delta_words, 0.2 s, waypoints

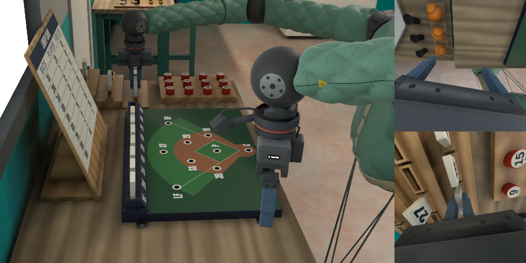R -183 666 1642, 0 100 0, 99 0 11, 11. L 131 476 710, 0 100 0, 13 0 99, 110. Base. Camera 1538, 2 45 89, 100 -4 0

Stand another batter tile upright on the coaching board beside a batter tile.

R right 1 up 30 near 9 tipaway 0 close 11 L away 1 tipaway 0 B500500500
